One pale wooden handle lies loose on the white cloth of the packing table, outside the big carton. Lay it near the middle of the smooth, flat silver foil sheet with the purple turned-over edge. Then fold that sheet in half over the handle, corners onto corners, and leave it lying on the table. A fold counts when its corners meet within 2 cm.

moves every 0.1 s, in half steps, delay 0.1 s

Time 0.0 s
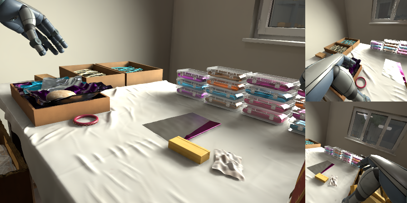C519 R541505302490587549567470567093t515490622i521603619m504605623r487605619l472601598e509488178 L442516391557582497495500400093t515510622i521397619m504395623r487394619l472398598e327486348

hold
R500498500 L500504500
Re501510502 L500510500e500510500
Re504522505 L500520500e500522500
Re505532506 L500528500e500530500
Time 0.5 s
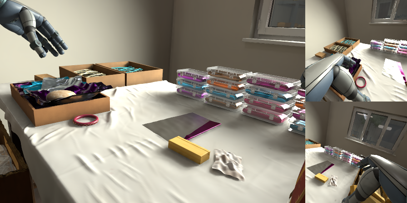C519 R541505302490587549567470567093t515490622i521603619m504605623r487605619l472601598e509488179 L442518391557582497495500400093t515510622i521397619m504395623r487394619l472398598e327487348

Re507534508 L500530500e500532500
Re507534508 L500530500e500532500
Re507530508 L500530500e500532503
R500500500e505524506 L500522500e500524500
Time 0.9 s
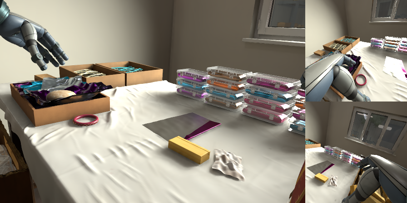C519 R541505302490587549567470567093t515490622i521603619m504605623r487605619l472601598e510496180 L442525391557582497495500400093t515510622i521397619m504395623r487394619l472398598e327494348

R500502500e503514503 L498516501e500514500
hold
hold
hold
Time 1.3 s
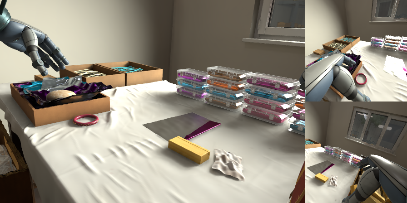C519 R541505302490587549567470567093t515490622i521603619m504605623r487605619l472601598e511499181 L442527391557582497495500400093t515510622i521397619m504395623r487394619l472398598e327498348

hold
L526504493500502500500t500492500i500507502m500508500r500508500l500506503
L552506487502504499500t500488500i500511503m500512500r500512500l500508504
L575508483502508499500t500489500m500512500r500511500l500507504
L587510478503510497500t500489500i500508502m500512500r500510500l500506503
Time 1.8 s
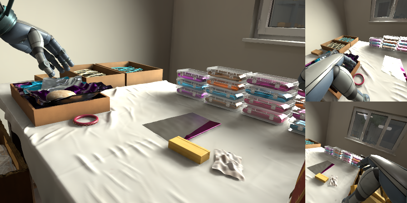C519 R541505302491587549567470567093t515490622i521603619m504605623r487605619l472601598e511499181 L449528389557582496492500400081t515501622i521405621m504404623r488404620l472405602e335486352

L591512477502512496500t500489500i500511501m500511500r500511500l500507503
L595514476503514495500t500490500i500512501m500501500l501508503
L597514478503516495500t500501500i500506500m500504500r500502500l500503501
L597514478503518495500t500501500r500502500l500503501
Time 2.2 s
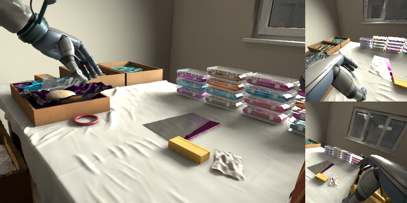C519 R541505302491587549567470567093t515490622i521603619m504605623r487605619l472601598e511499181 L467531385559581492484502401060t515490622i521416623m504414623r488415620l472412605e349477357

L594514477505520493500t500501500r500501500e579502522
L594516477505524490500t500497500
L594520480505528490500t501487498i500507500m500504499
L591520483505530490500t500498500i500499500m500500499
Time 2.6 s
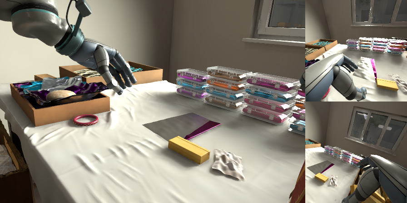C519 R541505302491587549567470567093t515490622i521603619m504605623r487605619l472601598e511499181 L488534379560578485469506405058t515490622i521417623m504417623r488416620l472415606e368476362

L585522482507530489500i500498500m500499500
L578524483507532489500
L566526488508532491500
L559528492507532489500
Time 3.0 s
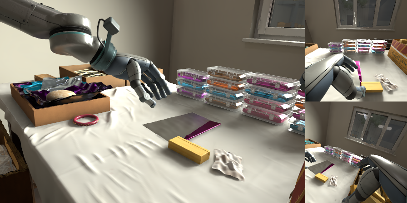C519 R541505302491587549567470567093t515490622i521603619m504605623r487605619l472601598e511499181 L507540375560575473448512416055t515487622i521417623m504417623r488416620l472415606e383481364

L546534495507532489500
L533536498508528491500
L515522503505516493500
L503506503
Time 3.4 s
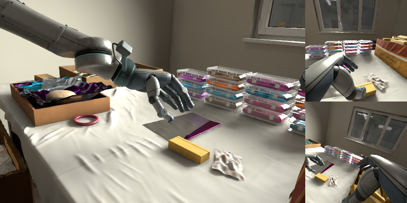C519 R541505302490587549567470567093t515490622i521603619m504605623r487605619l472601598e511499181 L518547372557573463430520431056t515488622i521417623m504417623r488416620l472415606e394486364

hold
L498500501500500500500
hold
hold
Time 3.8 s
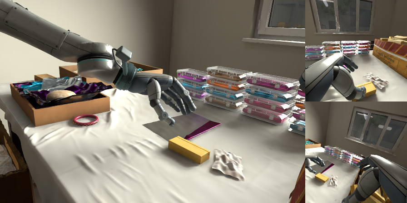C519 R541505302490587549567470567093t515490622i521603619m504605623r487605619l472601598e511499181 L518548372557572462429521433056t515488622i521417623m504417623r488416620l472415606e394487364

L509524495
L516552491
L515566493
L510564497
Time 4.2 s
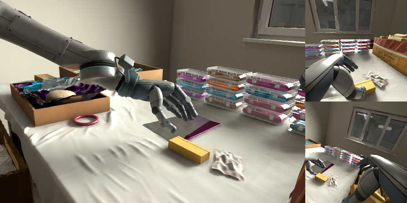C519 R541505302490587549567470567093t515490622i521603619m504605623r487605619l472601598e511499181 L520553371557573462429521433056t515488622i521417623m504417623r488416620l472415606e395493365

L505548496
L502534499
L500518500
hold
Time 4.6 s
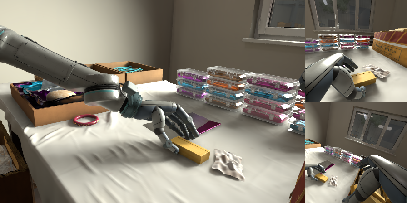C519 R541505302490587549567470567093t515490622i521603619m504605623r487605619l472601598e511499181 L522564371557573462429521433056t515488622i521417623m504417623r488416620l472415606e397504365

hold
L500500500t500494500i500507500m500506500r500505500l500506501
Lt500488500i500514500m500512500r500511500l500511502
Lm500512500r500512500
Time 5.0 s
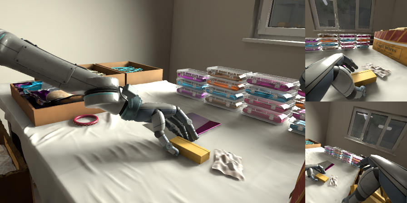C519 R541505302490587549567470567093t515490622i521603619m504605623r487605619l472601598e511499181 L522565371557572462429521433050t515485622i521421623m504420623r488419620l472419606e397505365

Li500505500m500505500r500506500l500508501
Li500502500m500504500r500505500
Lt500503499i500503500m500502500r500507500l500506500
Lt501494497i500510499m500507499r500510500l500509500
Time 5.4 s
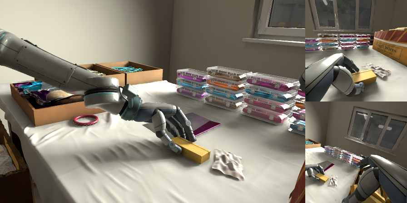C519 R541505302490587549567470567093t515490622i521603619m504605623r487605619l472601598e511499181 L522565371557572462429521433034t515478623i521430623m504428623r488429620l472428608e397505365

Lt501487496i499512498m500509498r500510499l500508500
Li499510498l500506500
Lt500487497m500508498
Lt500486497i500506499l500503500
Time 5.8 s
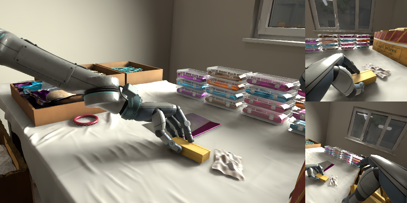C519 R541505302490587549567470567093t515490622i521603619m504605623r487605619l472601598e511499181 L522565371558572462429521433028t516478621i521438622m504432623r487435620l473436608e397505365

hold
Lt500487497
L498500501t499491498i500503499m501506499r500504499l499503500
L498484507498494501500t499494499i500502500r500503499
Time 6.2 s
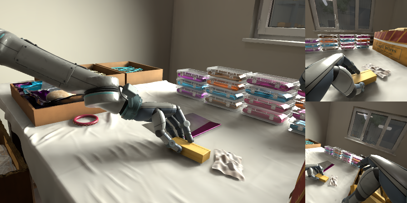C519 R541505302490587549567470567093t515490622i521603619m504605623r487605619l472601598e511499181 L522565371558573462429521433028t517478622i521438622m503432623r487436620l473438608e397505365

L499466514498488501500t498495499m501505499e487486503
L497460524500478500500t498496499i500499500
L495464534501468502500t498496499m500504499
L494474539500464500500t498496499
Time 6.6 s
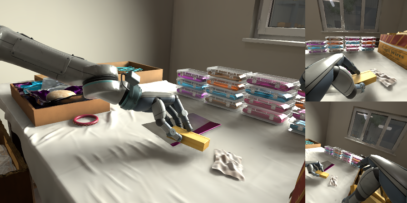C519 R541505302490587549567470567093t515490622i521603619m504605623r487605619l472601598e511499181 L521558375561573470438521424029t517480622i521439622m504433624r487437620l472440608e394504366

L494480539500462500500t498496499r500501500
L494488539500462500500i500499500
L497488539500462500500t499496500
L497494539500462500500
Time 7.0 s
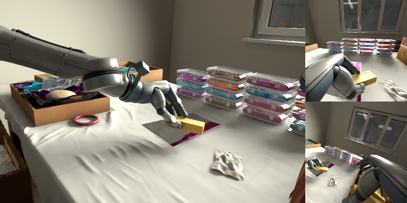C519 R541505302490587549567470567093t515490622i521603619m504605623r487605619l472601598e511499181 L520554385568573488462520410030t516481622i521438623m504433624r487437620l472440608e393506366

L497496539501462502500t499496500m500503499e523506493
L496498538501464502500e528504492
L496500538500462500500
L497502537500462500500t499496499
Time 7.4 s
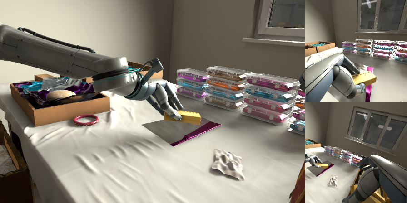C519 R541505302490587549567470567093t515490622i521603619m504605623r487605619l472601598e511499181 L519553394568573508489520403030t516481623i521438623m503434624r487437620l472440608e398507365

L499504535501462502500
L497506534501462502500
L497508534500464500500
L499512533500464500500
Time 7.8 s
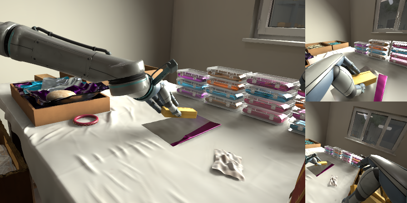C519 R541505302490587549567470567093t515490622i521603619m504605623r487605619l472601598e511499181 L518554403563573527517520404030t516481622i521438623m503434623r487437620l472440608e407506362

L498518528501462502500
L498524523501462502500
L502528517500466500500
L501520507500478500500
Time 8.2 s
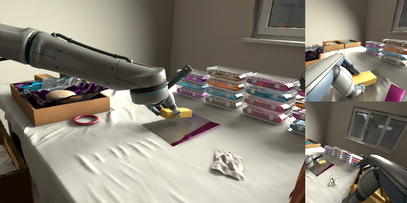C519 R541505302490587549567470567093t515490622i521603619m504605623r487605619l472601598e511499181 L518558409553573543543520412030t516481622i521438623m503434623r487437620l472440608e418508355

hold
L498500501
hold
L500502500500502500500
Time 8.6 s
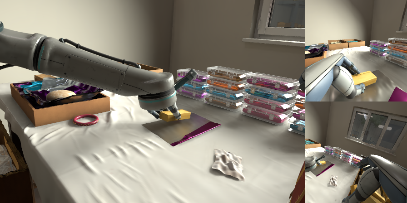C519 R541505302490587549567470567093t515490622i521603619m504605623r487605619l472601598e511499181 L517560410550573547549520415030t516481622i521438623m503434623r487437620l472440608e423510351

L497512500500508500500
L494522500500512500500
L494524500
L497520500t499497500m500502500
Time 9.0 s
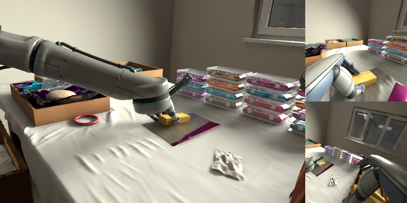C519 R541505302490587549567470567093t515490622i521603619m504605623r487605619l472601598e511499181 L517563410553573544544520413030t516481622i521438623m503434623r487437620l472440608e421511352

L500512500t500499500m500501500
Lt500501500i500499500m500499500r500499500l499499500
Lt500503500i500496501m500497500r500497500l499498500
Lt500505499i500494500m500494499r500495500l499495500
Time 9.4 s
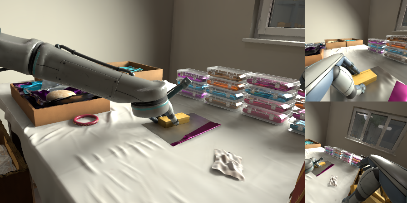C519 R541505302490587549567470567093t515490622i521603619m504605623r487605619l472601598e511499181 L517564410553573544544521413032t516482623i521438623m503433624r487437620l473440608e421512352

Lt499508499i500483500m500487499r500484500l498478498
R501500502 Lt499502499i500483499r500483499l499478498
Lt499499500i500481498r500485499
Li500495499m501498500r500488499
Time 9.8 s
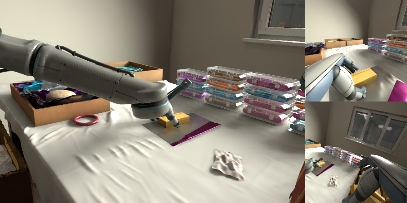C519 R541505302490587549567470567093t515490622i521603619m504605623r487605619l472601598e511499181 L517565410553573544544521413052t515487622i521420624m503420623r488421619l472419607e421512352

Lt499498500i500502499r500497500l500499500
Lr500503500l500501500
Lr500505501
hold
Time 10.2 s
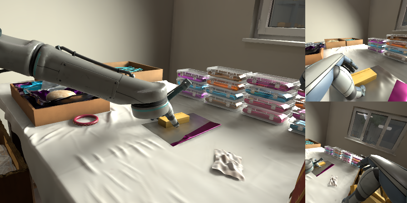C519 R541505302490587549567470567093t515490622i521603619m504605623r487605619l472601598e511499181 L517565410553573544544520413051t515485622i521420623m504419623r488417619l473417606e421512352

Lr500502500
Lr500501500
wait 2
L500482500
L499464498t500507500i500494500m500494500r500494500l499494499e485486510
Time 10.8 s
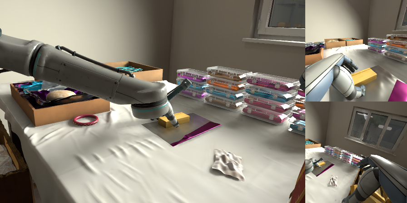C519 R541505302490587549567470567093t515490622i521603619m504605623r487605619l472601598e511499181 L517564410553573544544520413050t515485622i521420623m504419623r488419619l473418606e421511353

L496450498t500510500i500490500m500491500r500490500l499491498
L495442497t500509500i500492500m500492500
L492438494i500496500
L492444491
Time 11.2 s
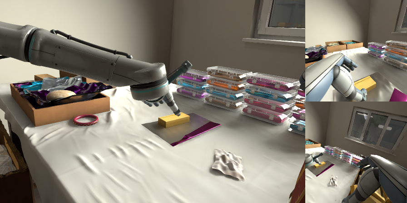C519 R541505302490587549567470567093t515490622i521603619m504605623r487605619l472601598e511499181 L516553409553573544544521413068t515494622i521411623m504411623r488410620l472410604e418507355

L496466495
L499492498
hold
hold
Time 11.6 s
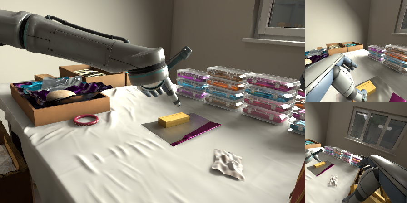C519 R541505302490587549567470567093t515490622i521603619m504605623r487605619l472601598e511499181 L515548408553573544544520413070t515495622i521410623m504410623r488410619l472409604e416502357

hold
Lt516491502i500493499m500496500r500499500
Lt542470496i502476492m500484499r499490498l499497499
Lt554445481i504462482m500462491r498473493l495489494
Lt538429463i505461475m500454483r496459482l491479486
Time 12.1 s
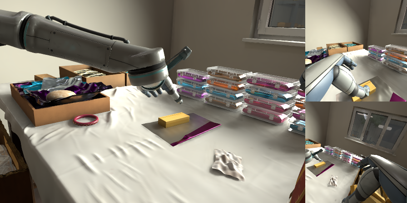C519 R541505302490587549567470567093t515490622i521603619m504605623r487605619l472601598e511499181 L515548408553573544544521413068t534485624i521401621m504405623r487407619l472408603e416502356

Lt500428455m500463481r496462476l490476481
Lt487454468r497477481l494484485
Lt480477486m500491492r499493493l497492491
Lt490496500i501500500m500501501r500501501
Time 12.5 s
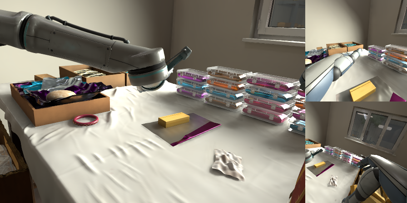C519 R541505302490587549567470567093t515490622i521603619m504605623r487605619l472601598e511499181 L515548408553573544544521413028t566402576i526363596m504357604r483362597l461383586e416502356

Lt493506510i502510509m500542521r501521516l500504504
Lt490515516i502518515m501594509r504572520l504536520
Lt483520516i502519514m501604472r507602487l514574509
Lt479516510i501513509m501570457r507585457l518579479
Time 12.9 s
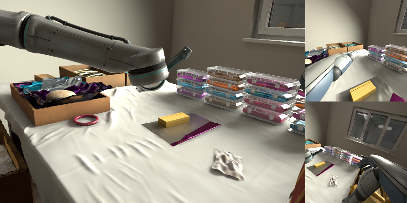C519 R541505302490587549567470567093t515490622i521603619m504605623r487605619l472601598e511499181 L515548408553573544544521413003t553404584i528372604m504400624r484389614l462391592e416502356

Lt487510504i501508505m501526466r504541454l509554464
Lt494504500i500507504r502510480
Lt499503501m500503491r501502491l506503488
L497498500503504503500m500502493l502500495
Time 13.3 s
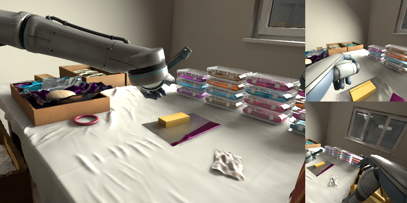C519 R541505302490587549567470567093t515490622i521603619m504605623r487605619l472601598e511499181 L515548408553573544544521413000t533420593i529388615m506470580r491473573l480471568e416502356

L481498490506520516500t500502501r500501497
L462496480510536531500m500500498r500500498l501500499
L456500480515546539500
L462506483517552544500
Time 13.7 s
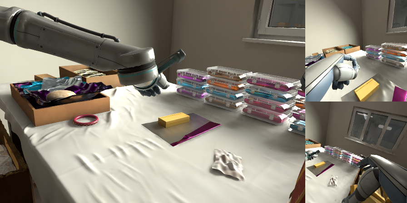C519 R541505302490587549567470567093t515490622i521603619m504605623r487605619l472601598e511499181 L510547406549577540528529409000t533422594i529389616m506471574r492474570l481471564e409498360

L468512488515552545500
L469514492515554545500e443486517
L471516494514558538500e433498518
L472518495512564529500
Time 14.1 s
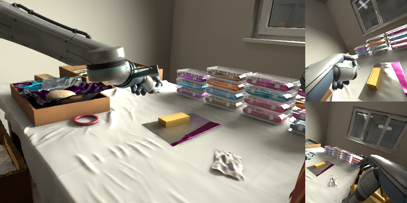C519 R541505302490587549567470567093t515490622i521603619m504605623r487605619l472601598e511499181 L502550403535587533479542412000t533422594i529389616m506471574r492474569l481471564e396493365

L475520498510566523500
L476524500507568520500
L479530500506570519500
L480536498504568517500
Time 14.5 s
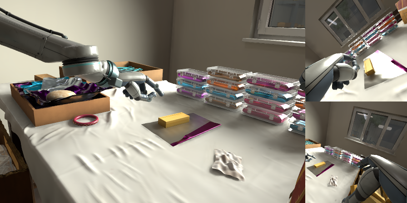C519 R541505302490587549567470567093t515490622i521603619m504605623r487605619l472601598e511499181 L496555402531592524432539438000t533422594i529389616m506471574r492474569l481471564e382493367

L482544500505562515500e535434483
L483548504506554513500e575420470
L481546508505534509500
L485548505501512504500
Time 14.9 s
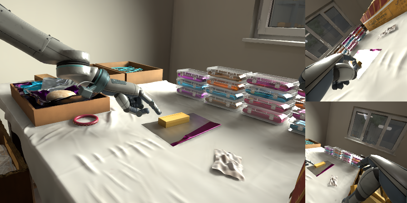C519 R541505302491587549567470567093t515490622i521603619m504605623r487605619l472601598e511499181 L492565401528595514407531479000t533422594i529389616m506471574r492474569l481471564e388482364

L490548501498502501500
L497534500
L500518500
L500508500
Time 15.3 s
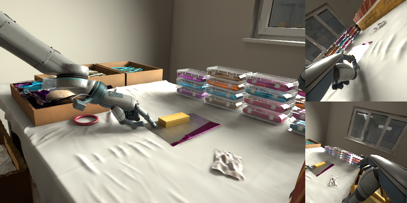C519 R541505302490587549567470567093t515490622i521603619m504605623r487605619l472601598e511499181 L490574402528595513406530485000t533422594i529388615m506471574r492474569l481471564e388487365

Li500503501
hold
Li499504501
L499506498
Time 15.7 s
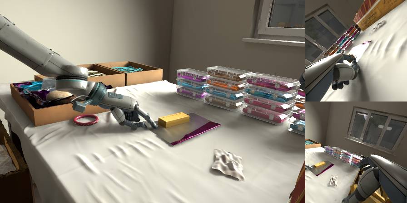C519 R541505302490587549567470567093t515490622i521603619m504605623r487605619l472601598e511499181 L490574402528595513406530485000t533422594i529388615m506471574r492474569l481471564e388488366

L491506492i499504502
L479506484t499500500i500505502
L464506476i500506503
L454506471
